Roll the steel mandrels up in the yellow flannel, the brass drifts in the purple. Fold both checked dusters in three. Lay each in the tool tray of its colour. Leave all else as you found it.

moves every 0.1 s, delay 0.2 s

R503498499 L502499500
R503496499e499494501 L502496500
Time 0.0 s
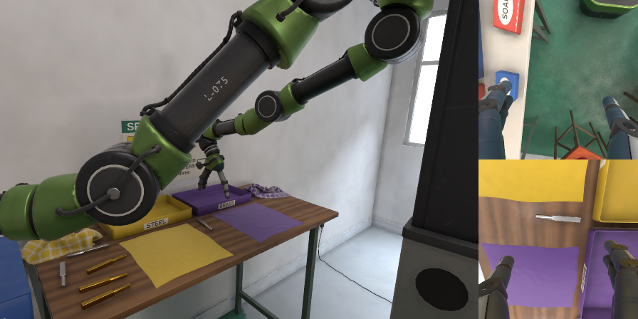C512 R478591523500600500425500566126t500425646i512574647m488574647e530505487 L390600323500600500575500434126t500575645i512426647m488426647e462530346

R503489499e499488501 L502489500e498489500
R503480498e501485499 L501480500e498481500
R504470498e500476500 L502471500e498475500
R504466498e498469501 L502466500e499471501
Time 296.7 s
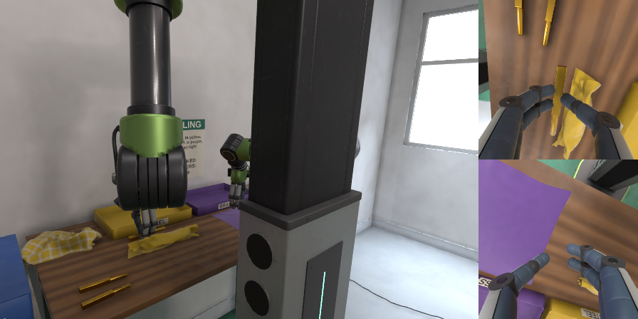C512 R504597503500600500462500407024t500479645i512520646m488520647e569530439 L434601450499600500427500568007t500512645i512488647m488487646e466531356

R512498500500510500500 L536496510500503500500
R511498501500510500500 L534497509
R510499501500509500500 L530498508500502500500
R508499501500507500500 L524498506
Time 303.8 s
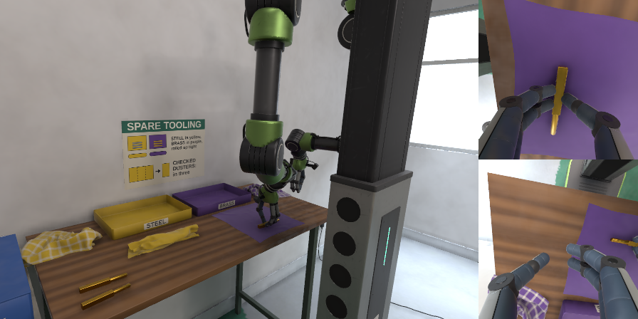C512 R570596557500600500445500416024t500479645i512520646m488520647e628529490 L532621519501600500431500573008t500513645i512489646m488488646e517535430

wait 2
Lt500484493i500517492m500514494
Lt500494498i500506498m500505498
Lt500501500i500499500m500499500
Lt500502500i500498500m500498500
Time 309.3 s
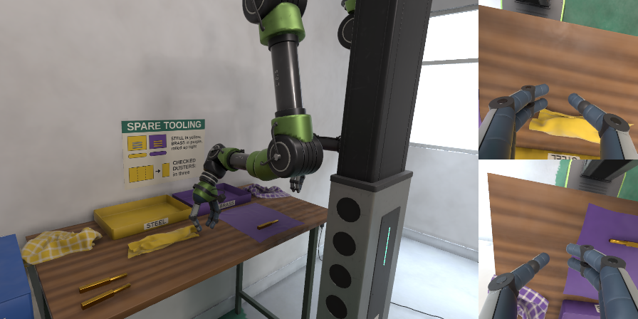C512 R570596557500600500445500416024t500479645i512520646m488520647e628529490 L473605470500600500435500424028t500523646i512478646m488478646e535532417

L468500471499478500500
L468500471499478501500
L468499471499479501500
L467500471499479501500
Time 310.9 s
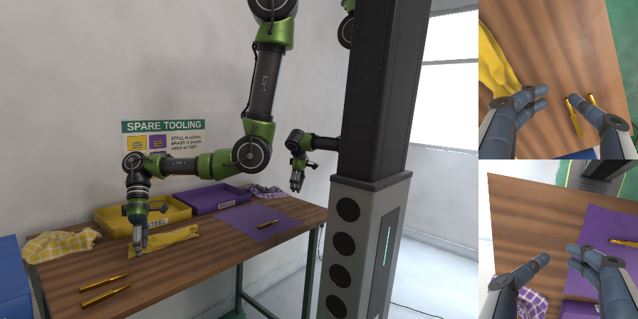C512 R570596557500600500445500416024t500479645i512520646m488520647e628529490 L429609435500600500529500404028t500523646i512478646m488478646e505534439

L466510469500480501500
L469511470500482501500
L473512474500485500500
L479512479499489500500
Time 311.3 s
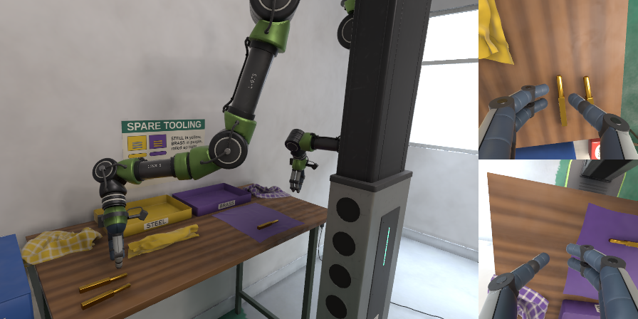C512 R570596557500600500445500416024t500479645i512520646m488520647e628529490 L417612425500600501550500414028t500523646i512478646m488478646e489530437

L485510485499492500500
L492506491
hold
L500500498
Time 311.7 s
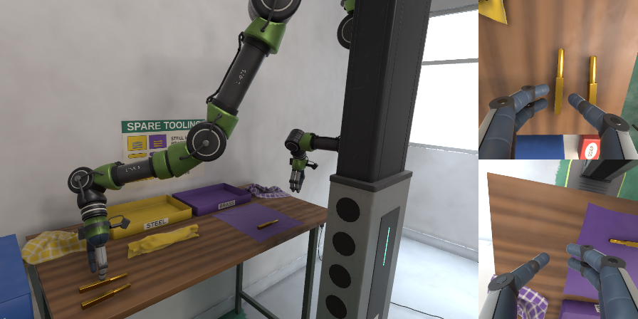C512 R570596557500600500445500416024t500479645i512520646m488520647e628529490 L410616418501600500561500421028t500523646i512478646m488478646e478526435

hold
hold
hold
hold
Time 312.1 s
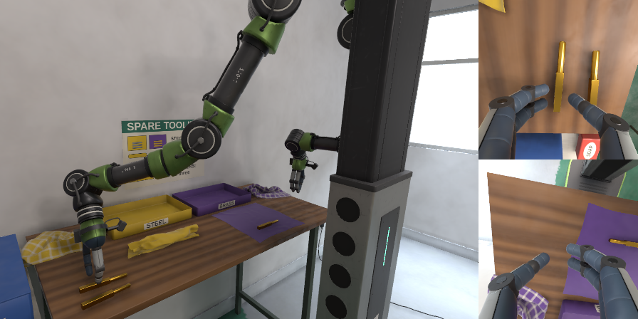C512 R570596557500600500445500416024t500479645i512520646m488520647e628529490 L410616418500600500562500421028t500523646i512478646m488478646e477526435

hold
L502498501
hold
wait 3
L501502500
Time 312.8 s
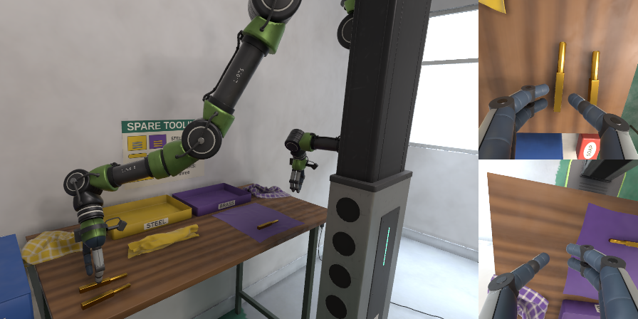C512 R570596557500600500445500416024t500479645i512520646m488520647e628529490 L410616418500600500562500421028t500523646i512478646m488478646e478526435

L501504499
L502508499
L502510499
L502511500
L502510500500499500500
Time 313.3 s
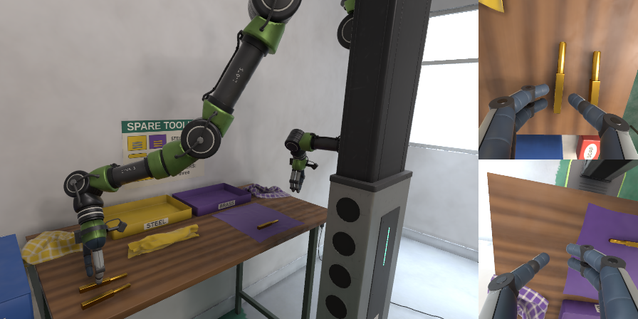C512 R570596557500600500445500416024t500479645i512520646m488520647e628529490 L410618418501600500562500421028t500523646i512478646m488478646e477525435

L502508500
L502506500
hold
hold
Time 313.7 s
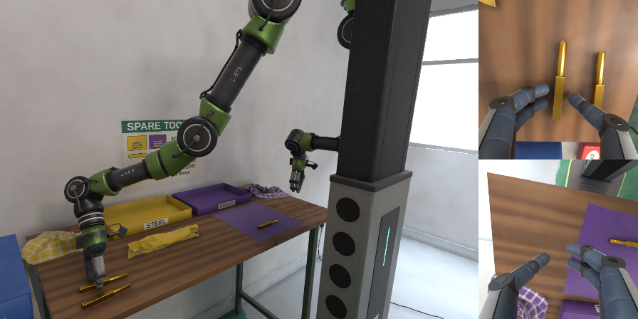C512 R570596557500600500445500416024t500479645i512520646m488520647e628529490 L410622418501600500562499422028t500523646i512478646m488478646e474524435

hold
hold
Lt500495500i500505500m500504500
hold
Lt500495500
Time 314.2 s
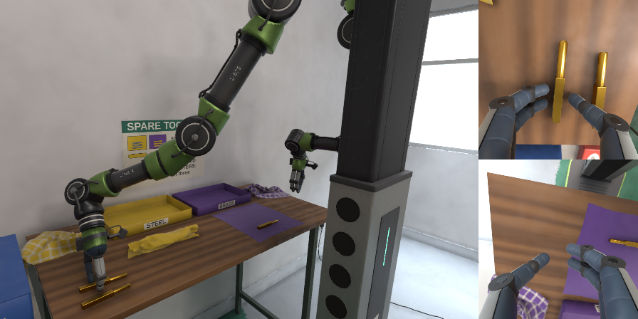C512 R570596557500600500445500416024t500479645i512520646m488520647e628529490 L410622418501600500562499422026t500522646i512479646m488478646e474524435

Lt500495500i500505500m500504500
Lt500495500i500505500m500504500
Lt500495500m500504500
Lt500495500i500505500m500504500
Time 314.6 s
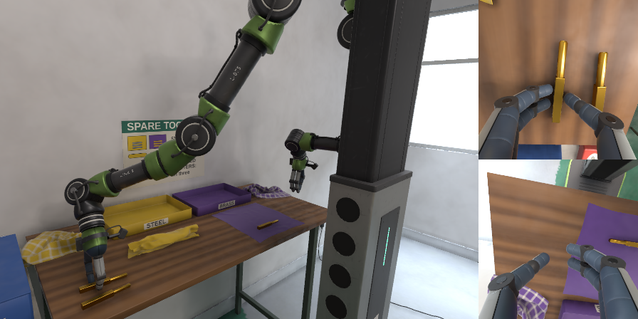C512 R570596557500600500445500416024t500479645i512520646m488520647e628529490 L410622418501600500562499422013t500515646i512486647m488484646e474524435

Lt500500499i500500499m500504501
Lt500501499i500500499m500504500
Lt500489496i500508497m500505498
Lt500479491i500515494m500511494
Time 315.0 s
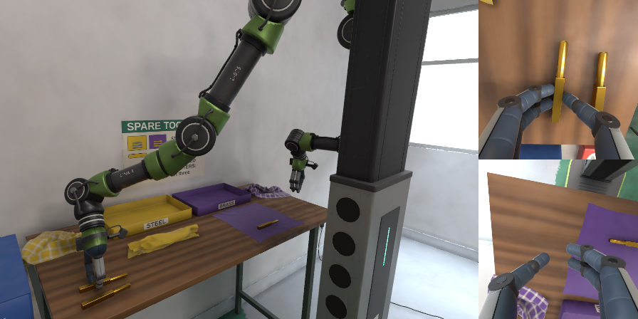C512 R570596557500600500445500416024t500479645i512520646m488520647e628529490 L410622418501600500562499422012t500515646i512486646m488486647e474524435

Lt500473486i500520491m500517491
Lt500476487m500519491
Li500521491
hold
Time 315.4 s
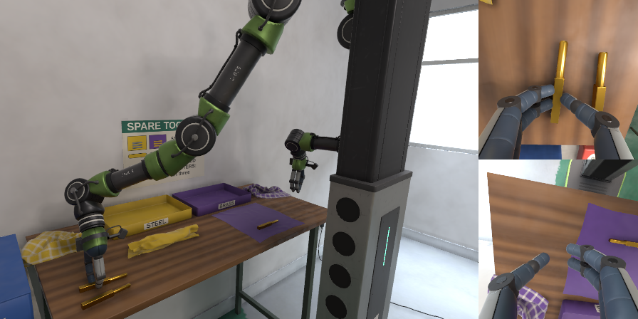C512 R570596557500600500445500416024t500479645i512520646m488520647e628529490 L410622418501600500562499422007t500511644i512487646m488486646e474524435

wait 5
L502488501
L504478503
L511473509500499501500t500478488
L519474516
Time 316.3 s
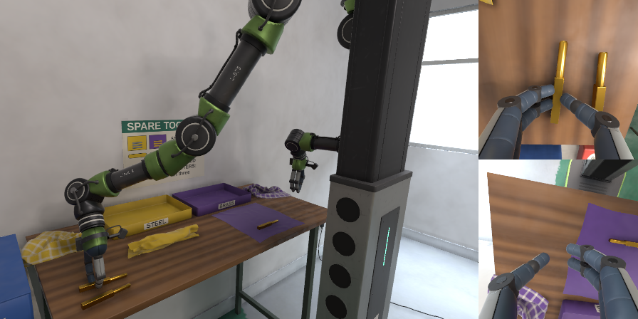C512 R570596557500600500445500416024t500479645i512520646m488520647e628529490 L410620418501600500562499422007t500511644i512487646m488486646e476525435

L530480526
L539485534500499500500
L549490542501499501500
L554493546501499502500
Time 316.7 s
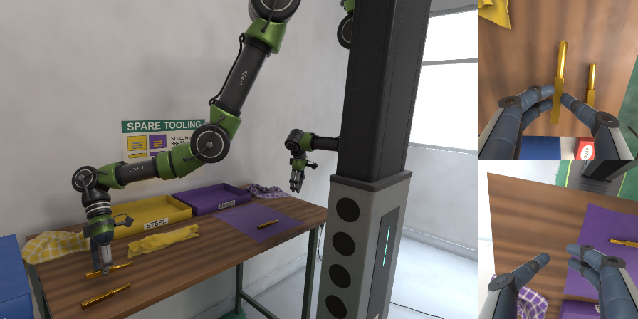C512 R570596557500600500445500416024t500479645i512520646m488520647e628529490 L416613423500600500563500422007t500511644i512487646m488486646e489530437

L556495547501499504500
L555496546501499505500
L553498545502499506500
L551499543502499506500
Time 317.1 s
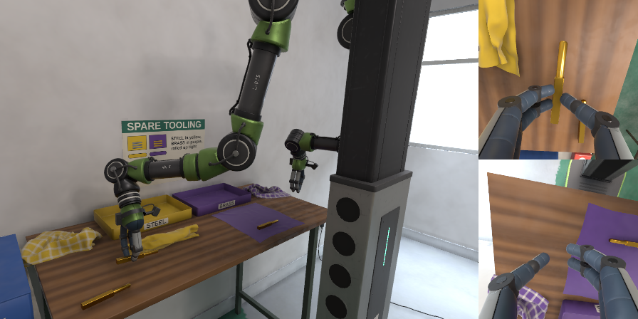C512 R570596557500600500445500416024t500479645i512520646m488520647e628529490 L435611439496600500564502423007t500511644i512487646m488486646e508535439

L549499542503499506500
L548499541504499505500t500479489i500522490
L548500541505499504500
L547500541505499503500
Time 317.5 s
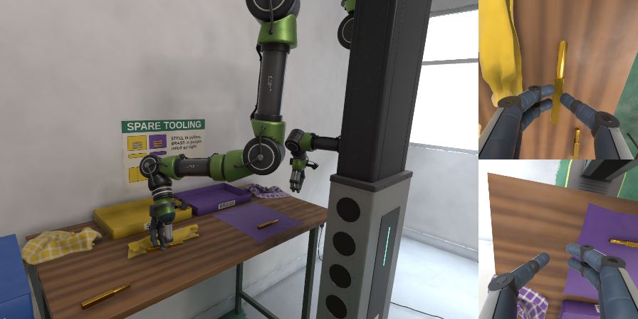C512 R570596557500600500445500416024t500479645i512520646m488520647e628529490 L449611451490599501564508424007t500511644i512487646m488486646e524535435

L547500542505499501500
L547500542506500500500
L547500542506500499500
L547500542506500498500
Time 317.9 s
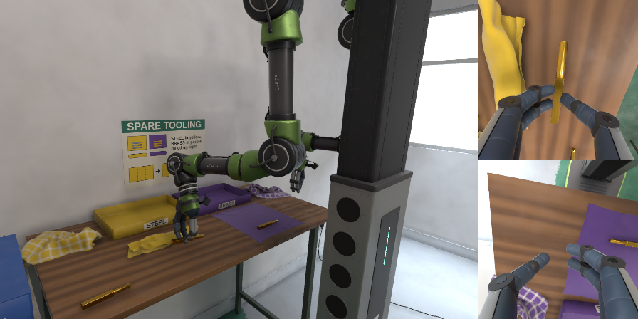C512 R570596557500600500445500416024t500479645i512520646m488520647e628529490 L466611466486599506565514425007t500511644i512487646m488486646e531534429

L547500542506499497500
L547500542505499496500
L547500542504500495500
L546500543503500495500
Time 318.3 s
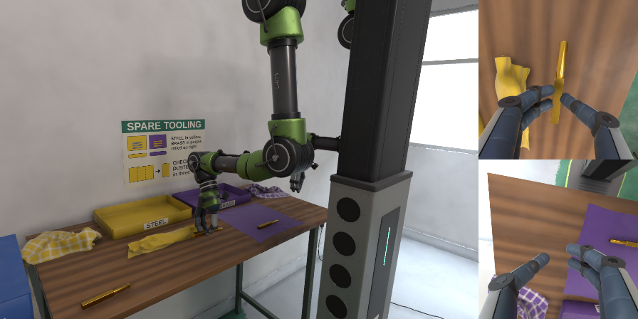C512 R570596557500600500445500416024t500479645i512520646m488520647e628529490 L479611477488599511565516426007t500511644i512487646m488486646e532533423

L546500543502500494500
L546500544502500494500
L546500544501500494500
L547500544499500495500
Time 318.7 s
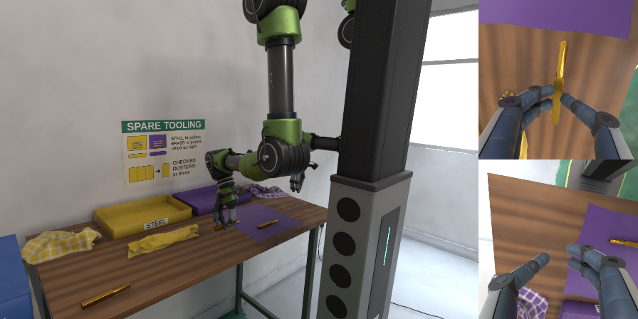C512 R570596557500600500445500416024t500479645i512520646m488520647e628529490 L494611490492599513566515426007t500511644i512487646m488486646e526534423

L548501545498500495500
L548502545497500496500
L548505545496500496500
L547507544495500497500t500479490i500522489m500520490
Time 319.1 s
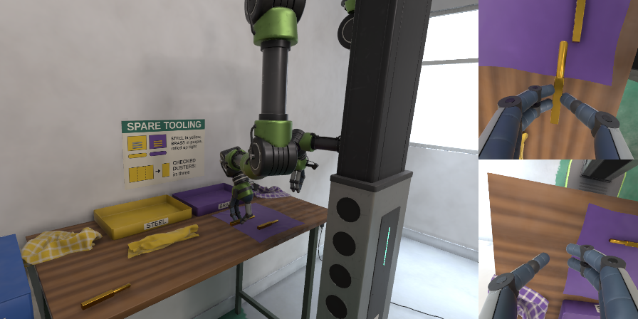C512 R570596557500600500445500416024t500479645i512520646m488520647e628529490 L509611504497599512566511426007t500511644i512487646m488486646e521535431

L542508540493500497500
L536509534493500498500
L526510525494500499500
L518511517496500499500
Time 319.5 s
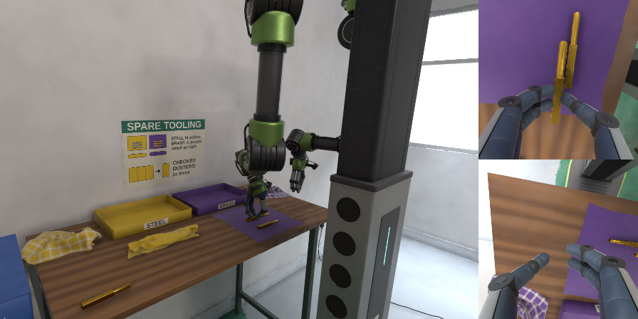C512 R570596557500600500445500416024t500479645i512520646m488520647e628529490 L525614518500600504566503425007t500511645i512487646m488487646e519535446

L510508510
L505504504
hold
hold
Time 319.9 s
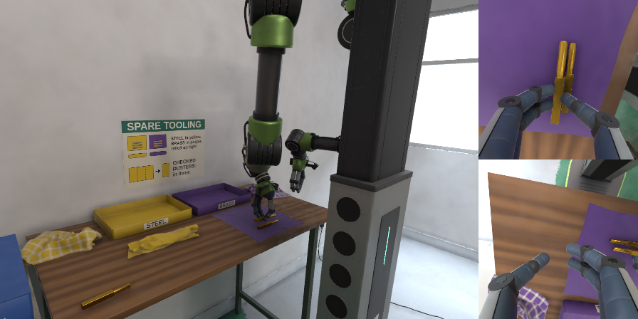C512 R570596557500600500445500416024t500479645i512520646m488520647e628529490 L529617522500600500567500425007t500511645i512487646m488487646e519534453

hold
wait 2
L499500499
hold
hold
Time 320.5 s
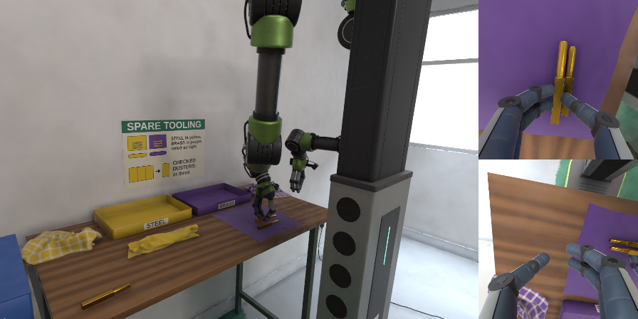C512 R570596557500600500445500416024t500479645i512520646m488520647e628529490 L530617522500600500567500425007t500511645i512487646m488487646e519534454

hold
L501500498
L501501498
L501502498500499500500
L501503498
hold
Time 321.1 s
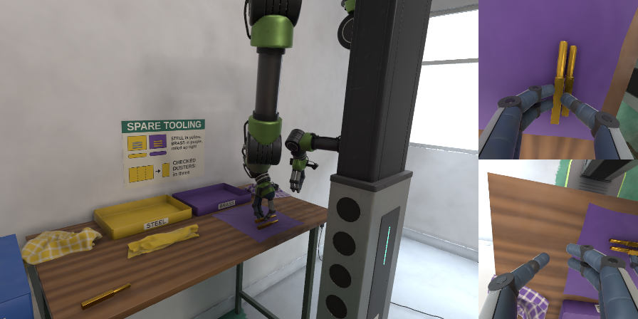C512 R570596557500600500445500416024t500479645i512520646m488520647e628529490 L530618522500600500567500425007t500511645i512487646m488487646e519534453

L501502498
hold
hold
hold
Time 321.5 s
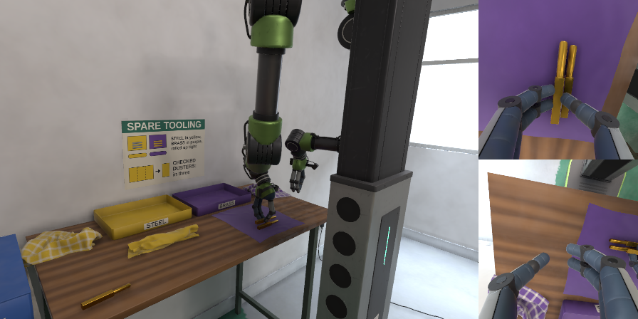C512 R570596557500600500445500416024t500479645i512520646m488520647e628529490 L530619522500600500567500426007t500511645i512487646m488487646e519534453

hold
L500500499t500489496i500512495m500510496
Lt500499500i500501500m500501500
Lt500501500i500499500m500498500
Lt500502500i500497500m500497500
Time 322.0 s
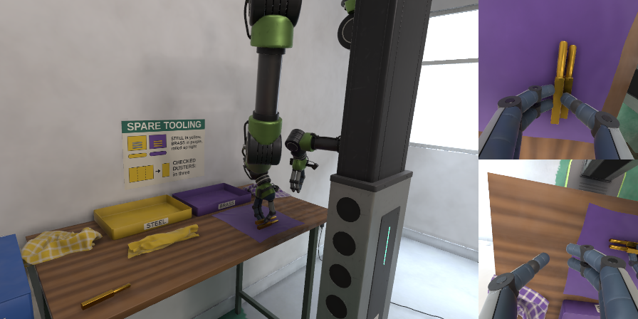C512 R570596557500600500445500416024t500479645i512520646m488520647e628529490 L530619522500600500567500426008t500512645i512487646m488487646e519534453

Lt500503499i500497499m500497499
Lt500505500i500497500m500497500
Lt500505500i500497500m500498500
hold
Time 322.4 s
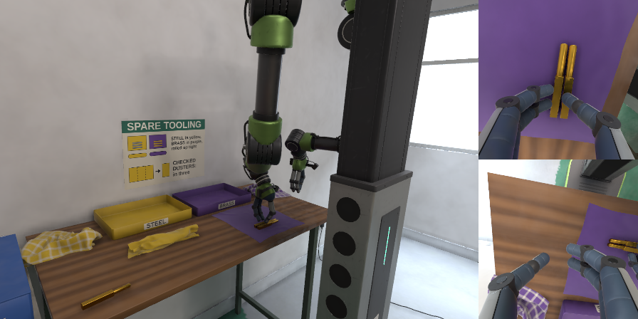C512 R570596557500600500445500416024t500479645i512520646m488520647e628529490 L530619522501600500567500426016t500516645i512483646m488483646e519534454

Lt500502500m500499501
hold
Lt500501500
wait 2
L496490495t500503500i500497500m500497500
L491482489502500500500
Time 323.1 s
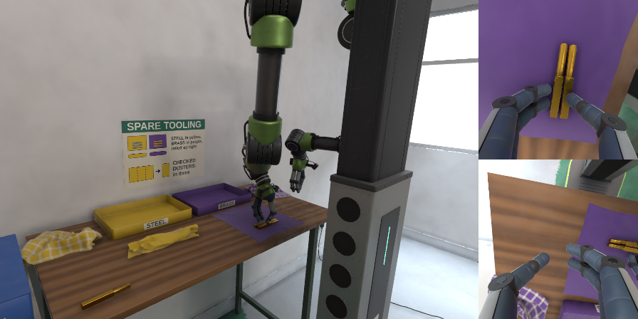C512 R570596557500600500445500416024t500479645i512520646m488520647e628529490 L530619522501600500567500426022t500520645i512482646m488481647e519534453

L481480478504500500500i500497500
L472485466505500501500
L464491456506500501500
L458494449506499502500
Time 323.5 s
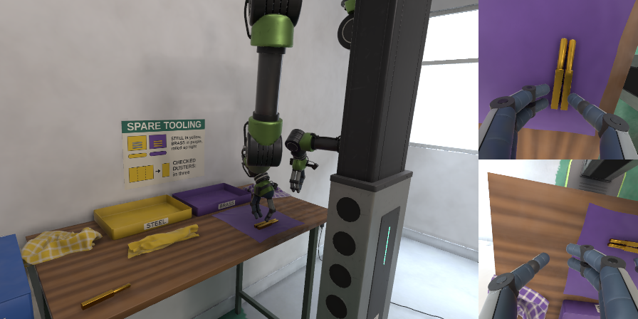C512 R570596557500600500445500416024t500479645i512520646m488520647e628529490 L526614518501600503567501426027t500523645i512479646m488478647e519535445

L455497446505499502500
L455498446504499503500
L456499447503499504500
L456500448502499504500
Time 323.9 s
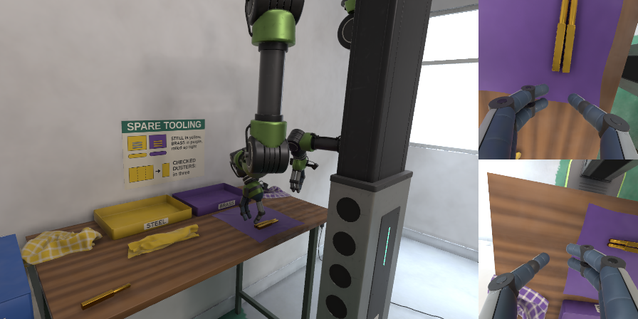C512 R570596557500600500445500416024t500479645i512520646m488520647e628529490 L512612503500600509568507427028t500523645i512478646m488478647e522535428

L456500449500499505500
L456500449499499505500
L456501450499499506500
L455501450498499506500
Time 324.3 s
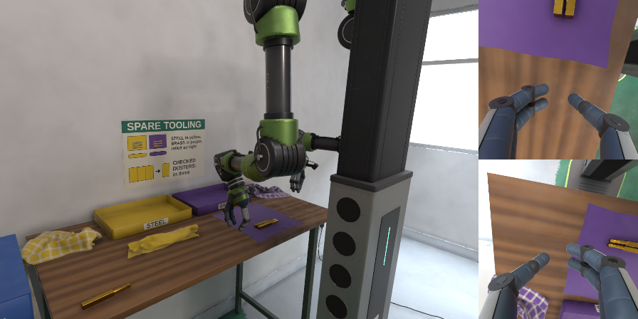C512 R570596557500600500445500416024t500479645i512520646m488520647e628529490 L498612487496599512568511428028t500523645i512478646m488478647e529533420

L455501451497499505500
L454501451495499504500
L454501451495499503500
L454501451494499502500
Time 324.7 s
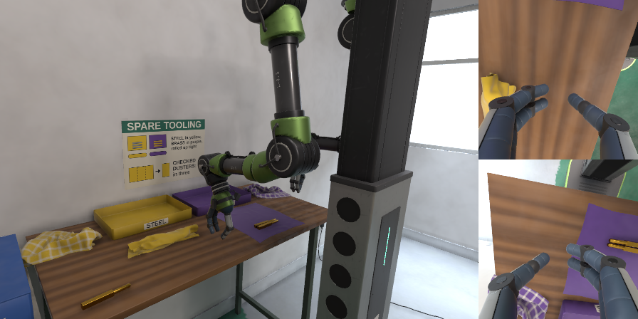C512 R570596557500600500445500416024t500479645i512520646m488520647e628529490 L483612472491599510568514428028t500523645i512478646m488478647e536533422

L454501451494499500500
L453502451494499499500
L453502451495499498500
L453502450496499497500
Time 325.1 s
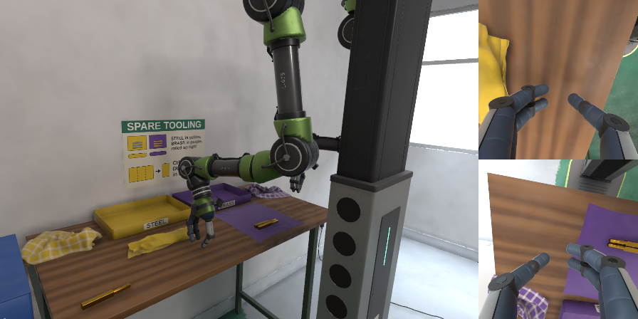C512 R570596557500600500445500416024t500479645i512520646m488520647e628529490 L467613455491599505569510428028t500523645i512478646m488478647e535534430

L453501450496499496500
L453501449497499495500
L453501449498499494500
L453501449499499494500
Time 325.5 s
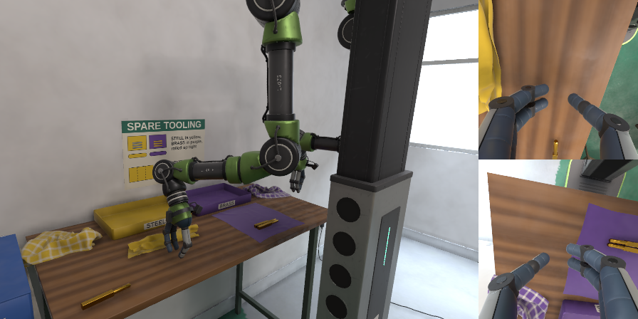C512 R570596557500600500445500416024t500479645i512520646m488520647e628529490 L454613442494600502570505429028t500523645i512478646m488478647e524535436

L453501448499498496500
L453502448
L454503448499498500500
L456503449
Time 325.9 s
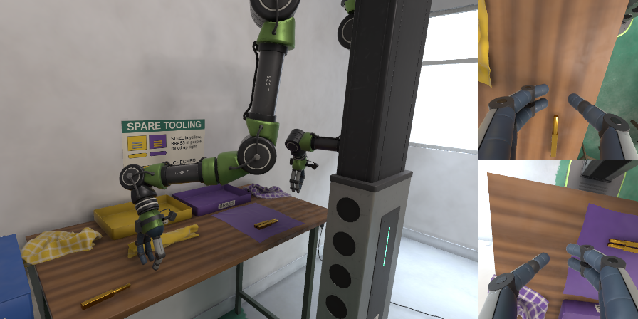C512 R570596557500600500445500416024t500479645i512520646m488520647e628529490 L439614426500600501571501430028t500523645i512478646m488478647e507535437

L460504454
L466505461
L474507472
L481508481
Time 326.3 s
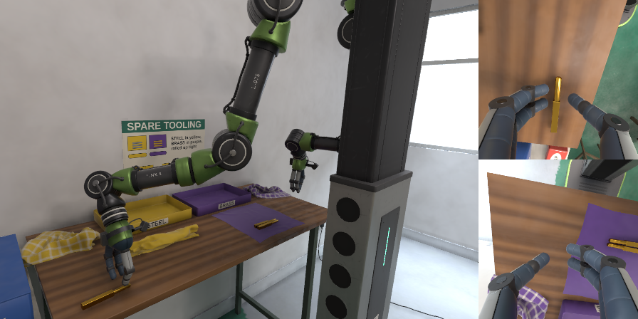C512 R570596557500600500445500416024t500479645i512520646m488520647e628529490 L425616411500600501572500431028t500523645i512478646m488478647e491531433

L489506489
hold
hold
hold
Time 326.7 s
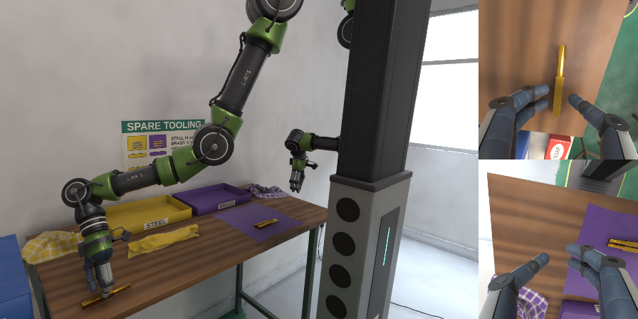C512 R570596557500600500445500416024t500479645i512520646m488520647e628529490 L418618405500600501572500431028t500523645i512478646m488478647e483528430

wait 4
L502499500
hold
hold
hold
